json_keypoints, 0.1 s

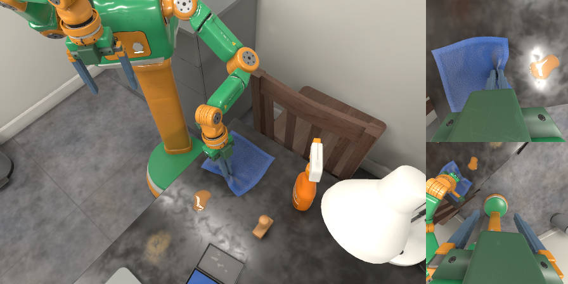R 329 9 1109, 0 0 -100, 0 -100 0, 80. L 403 247 777, 20 14 -97, 62 -79 1, 5. Camera 825 238 1576, -56 -3 -83, 8 99 -8
{"right": {"points": [328.8, 9.4, 1229.4, 328.7, 59.3, 1109.4, 328.7, -40.7, 1109.5]}, "left": {"points": [378.3, 229.9, 893.0, 410.2, 237.2, 776.8, 394.8, 256.7, 776.5]}}

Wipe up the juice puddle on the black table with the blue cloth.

{"right": {"points": [329.2, 9.6, 1229.3, 329.1, 59.6, 1109.4, 329.2, -40.4, 1109.3]}, "left": {"points": [378.5, 230.1, 891.5, 410.2, 237.7, 775.4, 395.1, 256.8, 775.0]}}
